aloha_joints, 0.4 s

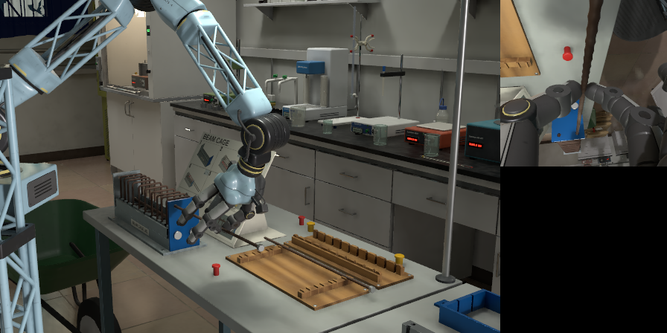R joints 61 45 -33 106 41 69 111, 180 -530 143, 27 41 -87, -68 72 14, 1, tips 0 -14 174, 30 94 176, 0 11 176, -30 95 176. Torso joints 609. Base. Camera -1214 -828 621, 96 16 -23, 16 -99 0
[1.068, 0.787, -0.573, 1.856, 0.710, 1.202, 1.936, 0.01, 0.000, -0.014, 0.174, 0.030, 0.094, 0.176, 0.000, 0.011, 0.176, -0.030, 0.095, 0.176, 0.609, 0.000, 0.000, 0.000]

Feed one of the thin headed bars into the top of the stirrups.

[1.060, 0.789, -0.562, 1.859, 0.715, 1.206, 1.934, 0.00, 0.000, 0.004, 0.165, 0.030, 0.094, 0.176, 0.000, -0.017, 0.161, -0.030, 0.095, 0.176, 0.609, 0.000, 0.000, 0.000]
